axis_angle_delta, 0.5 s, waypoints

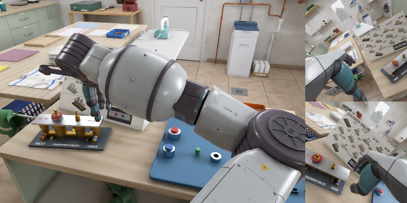R 733 -39 146, 0 -1 -100, 100 5 0, 45, tips 21 26 153, 34 91 155, 9 91 154. L 673 349 314, 0 0 -100, -100 0 0, 119, tips 21 14 152, 30 -130 154, 6 -130 154. Camera 165 -341 547, 84 19 -51, 22 -98 -1

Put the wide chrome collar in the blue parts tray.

right position: 0.1 17.3 3.0; rotation: 0.10 -0.07 0.99 3.9; gripper: 4.5; thumb: 0.0 -0.1 0.0; index: 0.0 0.1 0.0; middle: 0.0 0.0 0.0
left position: 0.0 0.0 0.0; rotation: -0.75 -0.63 -0.20 0.1
